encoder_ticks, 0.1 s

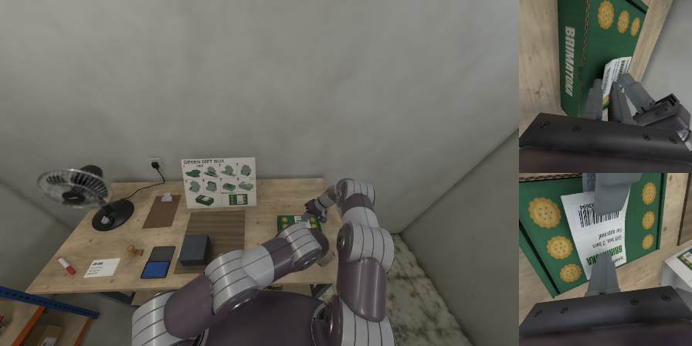R joints 17 62 22 60 35 50 -44, 526 -230 82, -1 46 -89, -2 89 46, 0. L joints -63 69 12 72 91 -41 -127, 439 -223 98, 74 1 -67, 67 2 74, 14. Torso joints 903. Base. Camera 24 -1 884, 73 1 -69, 1 -100 0
2240,2757,2298,2731,2443,2618,1545,0,1335,2832,2182,2871,3082,1578,599,14,903,0,0,2048

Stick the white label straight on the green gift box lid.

2239,2766,2296,2724,2441,2618,1548,0,1327,2797,2183,2901,3096,1575,590,15,903,0,0,2048
